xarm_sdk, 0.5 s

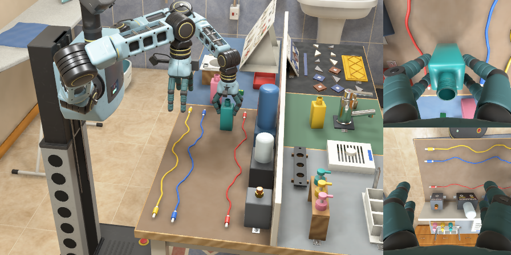R 389 -245 387, 0 0 -100, 0 100 0, 112, tips 19 -66 131, 19 66 131, -19 66 131, -19 -66 131. L 487 222 87, 0 0 -100, -100 5 0, 45, tips 19 30 130, 19 -31 131, -19 -30 131, -19 31 131. Base. Camera 650 -1605 1136, -14 84 -53, 99 17 0
right.set_servo_cartesian([389.3, -245.4, 386.7, 179.8, -0.1, -180.0])
right.set_gripper_position(850)
right.move_thumb(18.6, -65.8, 131.2)
right.move_index(18.6, 65.7, 131.2)
right.move_middle(-18.6, 65.7, 131.2)
right.move_ring(-18.6, -65.7, 131.2)
left.set_servo_cartesian([487.1, 222.1, 87.1, -179.8, 0.1, -93.0])
left.set_gripper_position(344)
left.move_thumb(18.6, 30.1, 130.4)
left.move_index(18.6, -31.3, 130.9)
left.move_middle(-18.6, -30.4, 130.8)
left.move_ring(-18.6, 31.1, 130.6)
base.move(0.0, 0.0, 0.0)

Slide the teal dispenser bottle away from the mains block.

right.set_servo_cartesian([388.4, -245.0, 387.2, 179.9, 0.1, -180.0])
left.set_servo_cartesian([453.7, 225.2, 84.4, -180.0, 0.1, -90.0])
left.set_gripper_position(233)
left.move_thumb(18.6, 24.4, 129.4)
left.move_index(18.6, -22.0, 129.1)
left.move_middle(-18.6, -21.4, 129.3)
left.move_ring(-18.6, 22.0, 129.1)
base.move(-0.2, 0.1, 0.0)
